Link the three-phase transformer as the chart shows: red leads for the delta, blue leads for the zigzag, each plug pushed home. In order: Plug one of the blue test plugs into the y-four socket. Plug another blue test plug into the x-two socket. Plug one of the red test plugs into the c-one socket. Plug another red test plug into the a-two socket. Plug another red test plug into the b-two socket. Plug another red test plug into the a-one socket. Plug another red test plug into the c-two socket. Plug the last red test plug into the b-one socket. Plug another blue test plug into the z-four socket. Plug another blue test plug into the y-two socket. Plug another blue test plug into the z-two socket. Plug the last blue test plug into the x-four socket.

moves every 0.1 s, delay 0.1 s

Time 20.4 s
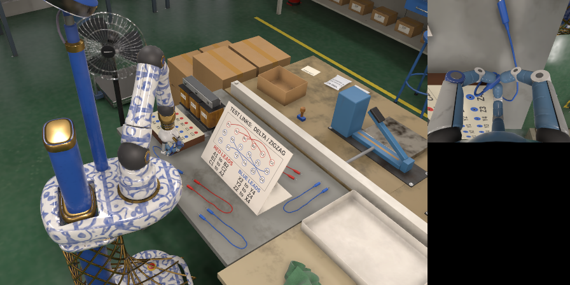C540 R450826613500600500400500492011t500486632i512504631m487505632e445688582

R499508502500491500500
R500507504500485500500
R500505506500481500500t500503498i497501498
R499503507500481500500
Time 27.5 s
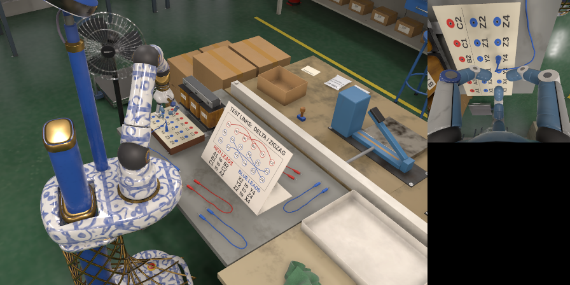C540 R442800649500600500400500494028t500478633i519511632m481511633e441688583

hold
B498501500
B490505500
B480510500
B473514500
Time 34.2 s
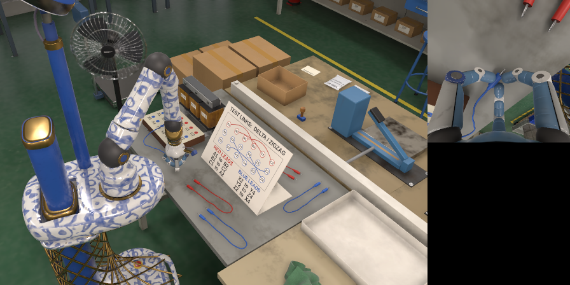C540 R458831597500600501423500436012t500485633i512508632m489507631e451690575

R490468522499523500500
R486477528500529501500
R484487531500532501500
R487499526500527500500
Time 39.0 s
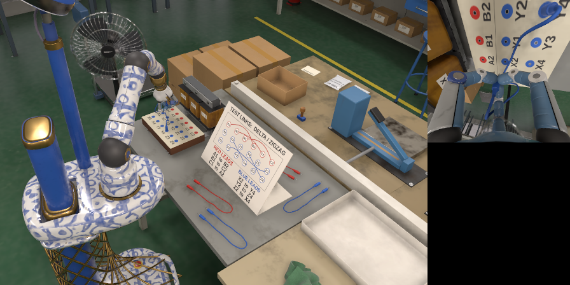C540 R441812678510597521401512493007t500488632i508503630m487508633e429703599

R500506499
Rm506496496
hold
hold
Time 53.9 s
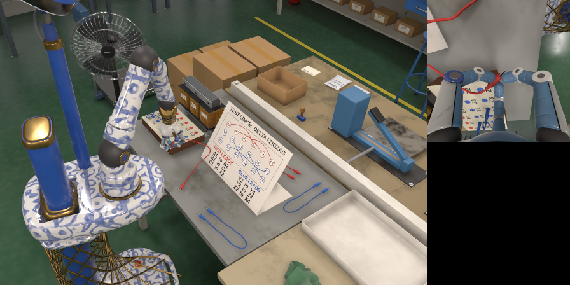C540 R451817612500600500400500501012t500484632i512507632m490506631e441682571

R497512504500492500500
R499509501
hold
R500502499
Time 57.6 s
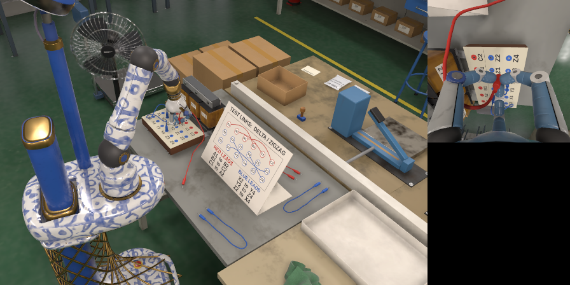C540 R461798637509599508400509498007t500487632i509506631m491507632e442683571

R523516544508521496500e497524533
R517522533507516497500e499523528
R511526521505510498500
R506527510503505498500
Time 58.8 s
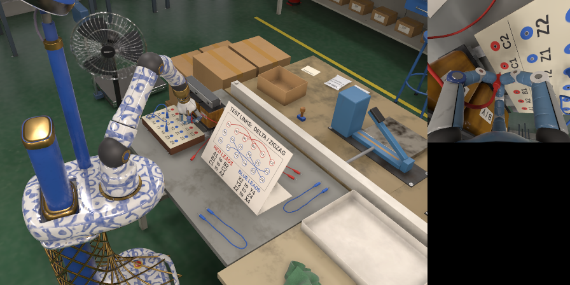C540 R472816658518597515407512534007t500487633i509506631m491507632e443699591

R499502499496500503500
R499505498492500505500
R499508498490500507500
R499510498490500508500
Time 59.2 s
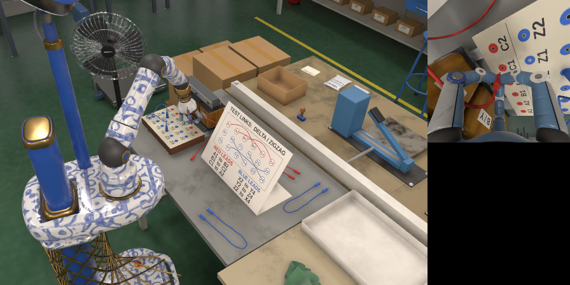C540 R472817657512599506406510533007t500487633i509506631m491507632e446703592

R499509499494500507500
R500507499497500506500
R499504500499500505500
R499503500499500505500
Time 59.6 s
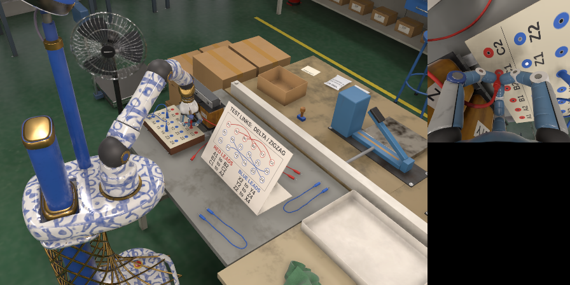C540 R471820657504600501406504533007t500487633i509506631m491507632e450708593

R500503500500500504500i497498498
R500502499500500502500t500505498m505496497
Rt500505497i496497497m506495496
hold
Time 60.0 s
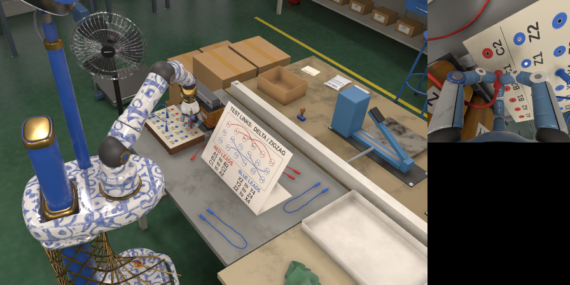C540 R471820657500600500405500533007t500487632i509506631m491507632e453709593

hold
Rt500506497i495497497m507495495
R499502500t500511493i489493491m513491489
R498503501t500516488i483490484m520487481
R498505500t500517487i482489482m521486479
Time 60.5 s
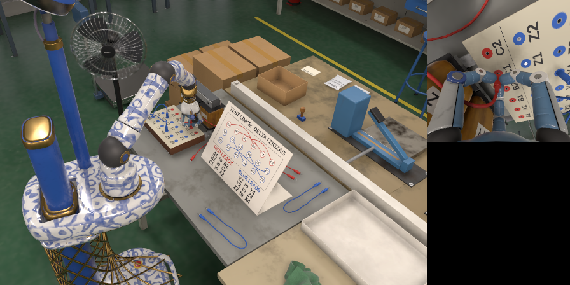C540 R471820657500600500405500533007t500487632i508505631m491507632e453709593

R499507500
R499509500
R499510500t500517488
R499511500m521486480
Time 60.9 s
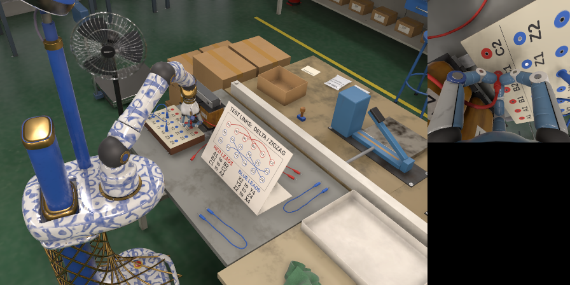C540 R471822657500600500406500533006t500488631i508506630m491507632e453710594

R499512500
R499509500
R499509500
hold
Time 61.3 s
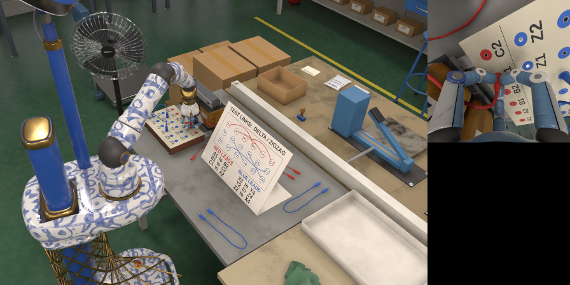C540 R471823657500600501406500533007t500488631i509506630m491507632e453711594

hold
R499508500t500516489i483489485m520487482
R499507500t500508494i491494492m511492490
R499504500t500496500i504501500m498500498
R499501500t500491502i510505503m491504501
R499495500t500490503i512507504m489505502
R500487500t500491502i510506503m489505503
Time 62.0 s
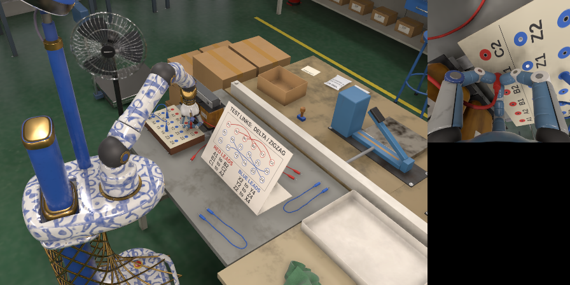C540 R471823657500600500405500533011t500484631i511506630m489507630e453711594

R500478499t500494501i504503501m495502501
R500471499t500497500m499500500
R500464497i499500500
R500463493501501499500t500501499
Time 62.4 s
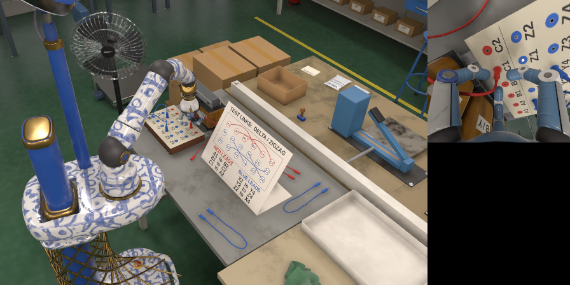C540 R471815657500600500405500533031t500475633i520512633m480511633e452706591

R501472482504502498500t500503499m501500500
R503484470506503498500
R505501456506504497500
R506515448504505498500
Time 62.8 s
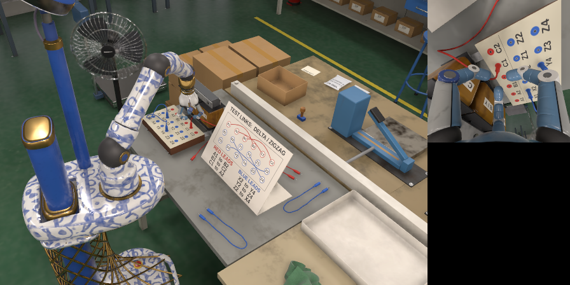C540 R471804650503600506406501535029t500477633i519511633m481511633e449694582

R505527444501505500500
R505532446497505502500
R505536453494504503500
R504537462493503504500
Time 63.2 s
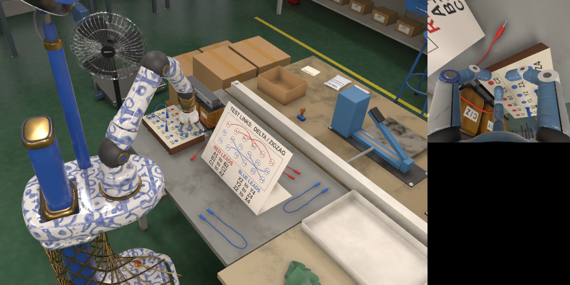C540 R473813628504600508409501542028t500478632i519511633m481511633e451689574

R503535474494503503500
R502529483496502502500
R501520493
R500512497
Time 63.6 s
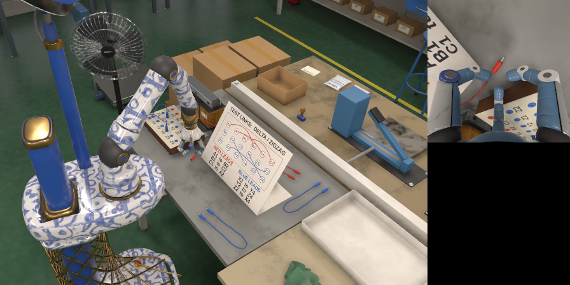C540 R474827616500600500411500545028t500478632i519511633m481511633e457695576

R500505500499500500500
hold
R500500500
hold
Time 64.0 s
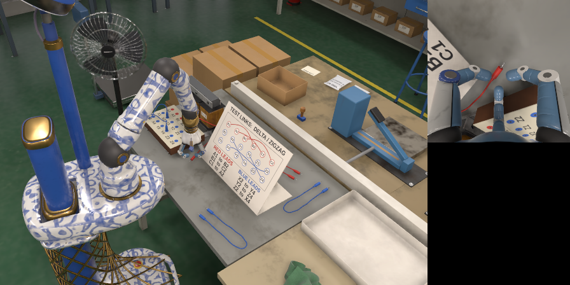C540 R474831615500600499411500545028t500478632i519511633m481511633e458697578

hold
R500503501501501500500
R500507502501502500500
R500512502501503500500
R500514502
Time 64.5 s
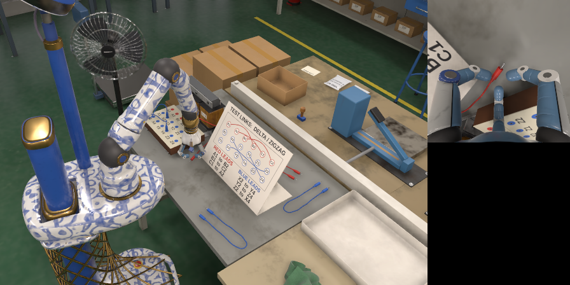C540 R474832615500600500412500547028t500478632i519511633m481511633e459698579

R500512501
R500509500
hold
hold
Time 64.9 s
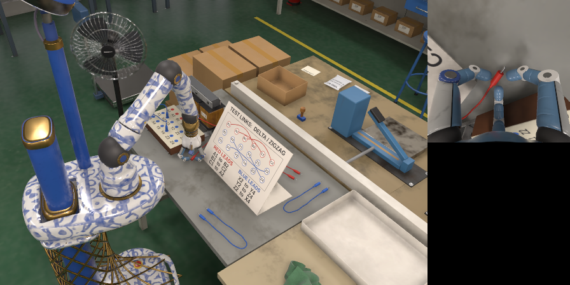C540 R474837616500600500412500548028t500478632i519511633m481511633e460702581

hold
Rt500505500i496497500m504497500
R500500500t500510500
Ri496497500m504497500
Rt500503500i495497500m505498500
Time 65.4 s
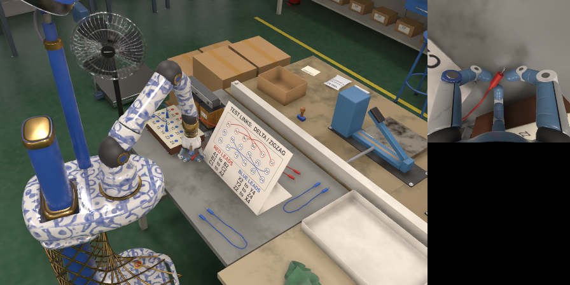C540 R474837616500600500412500548021t500482632i517510633m483509633e460702581

Rt500498499i499499499m501500499
Rt500500498i497498497m503498497
Rt500503497i495497495m505497496
Ri495497497m504497497
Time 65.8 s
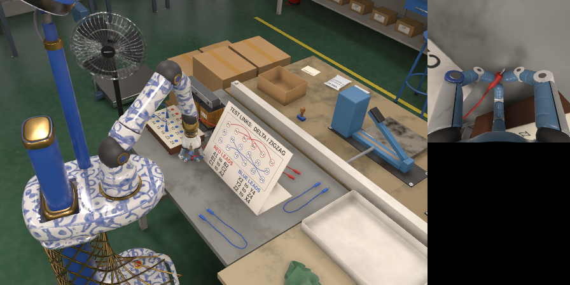C540 R474837616500600500412500548016t500484632i514508632m486508632e460702581

Rt500503499
Ri498498499m500498500
hold
hold
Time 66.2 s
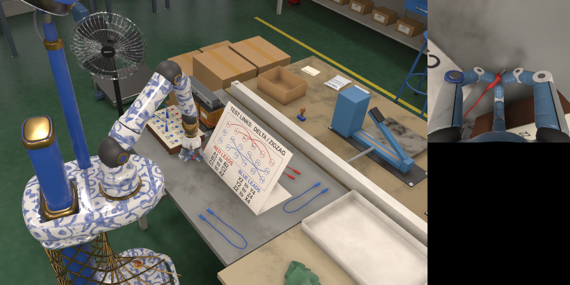C540 R474838616500600500412500548013t500484632i512508631m489507630e460702581

hold
R500498500
R500496500
R500489500
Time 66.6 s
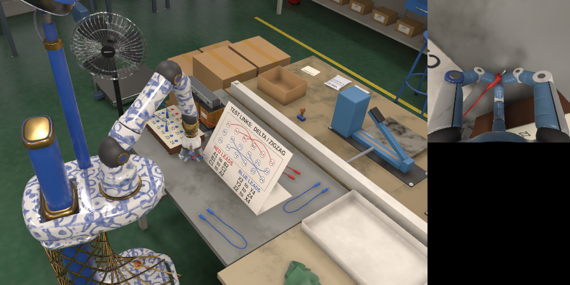C540 R474837616500600500412500548013t500485632i512508631m488507631e460702581

R499482499i499497499
R496473499500498500500e488480489
R490467499500494500500e484476486
R477465499500485500500
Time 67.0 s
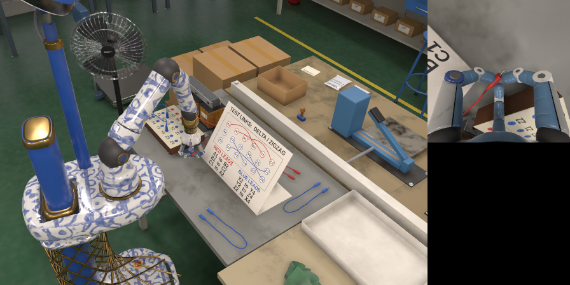C540 R474830616500600501412500547013t500485632i512508631m488507631e457697578

R466468498500477500500t500504498m501498499
R458479497499471500500t500504497i498496498m502497498
R455490496499469500500t500505497
R463502497499474501500t500506497i497496498m503496498
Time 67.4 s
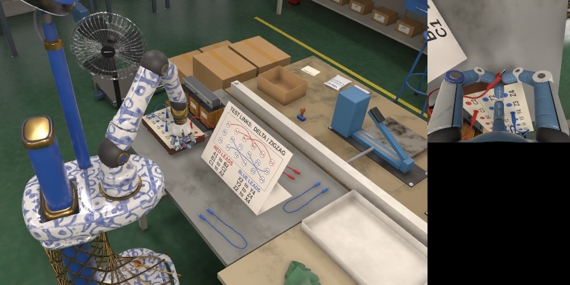C540 R461818615501600501402500519013t500485632i513507631m488507631e449686572

R474509498499482501500
R486511500500491501500
R495509500500497500500
R499505499
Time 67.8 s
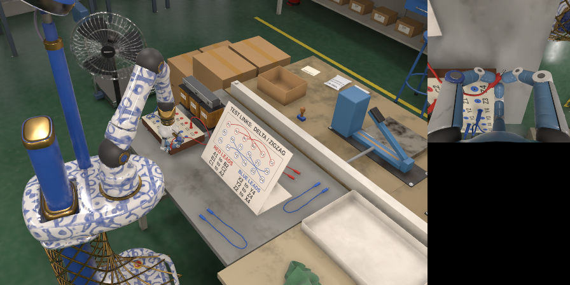C540 R449821614500600500400500491012t500485632i512507632m489507631e445687575

hold
hold
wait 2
R501504500
R501508500
